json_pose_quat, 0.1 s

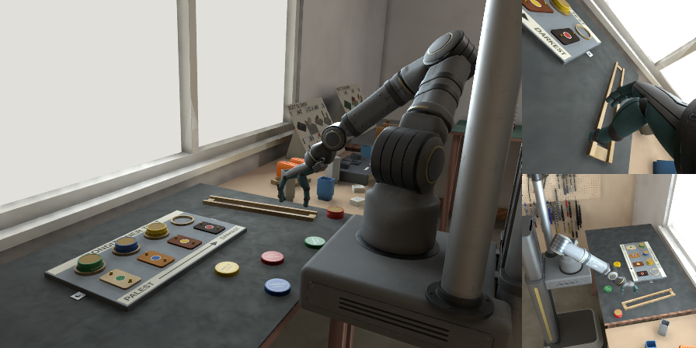R 376 -231 64, 0 0 -100, 100 -6 0, 59, tips 13 3 105, 18 75 106, 3 75 105. Base. Camera -66 758 453, 46 -84 -28, -87 -49 2
{"arm": {"position": [0.376, -0.231, 0.064], "rotation": [0.001, -0.729, -0.684, -0.002], "gripper": 0.059, "thumb": [0.013, 0.003, 0.105], "index": [0.018, 0.075, 0.106], "middle": [0.003, 0.075, 0.105]}, "base": [0.000, 0.000, 0.000]}

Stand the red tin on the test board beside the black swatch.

{"arm": {"position": [0.333, -0.283, 0.063], "rotation": [0.001, -0.764, -0.645, -0.002], "thumb": [0.013, 0.003, 0.104]}}
